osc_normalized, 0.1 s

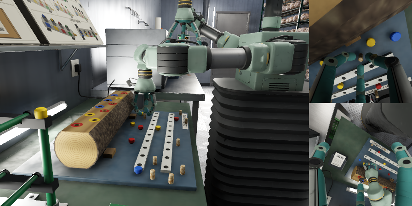R 362 -125 338, 0 0 -100, 0 100 0, 142, tips 0 -82 147, 71 41 147, -71 41 147. L 516 53 45, 0 0 -100, -1 -100 0, 26, tips 0 21 146, 18 -10 147, -18 -10 146. Base. Camera 392 957 331, 9 -96 -26, -100 -10 2

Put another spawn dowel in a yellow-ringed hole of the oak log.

[0.000, 0.000, 0.000, 0.000, 0.000, 0.000, -1.00, 0.000, 0.000, 0.000, 0.000, 0.000, 0.000, 0.000, 0.000, 0.000, -0.003, 0.003, -0.007, 0.000, 0.000, 0.000, 0.64, 0.000, 0.000, 0.000, 0.000, 0.000, 0.000, 0.000, 0.000, 0.000, 0.000, 0.000, 0.000]
